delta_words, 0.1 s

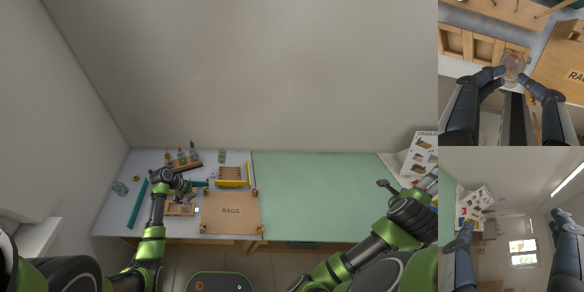R 634 461 264, 81 -4 59, -3 -100 -2, 126, tips 0 -75 146, 12 74 147, -12 74 147. L -179 841 370, -3 100 -6, 99 4 14, 18, tips 0 18 145, 12 -17 146, -12 -17 146. Base. Camera 969, 0 75 66, 100 0 0

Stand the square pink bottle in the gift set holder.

R right 0 tipaway 0i500500500m500500500 L left 1 down 1 tipaway 0 open 2t500502500i500498500m500498500
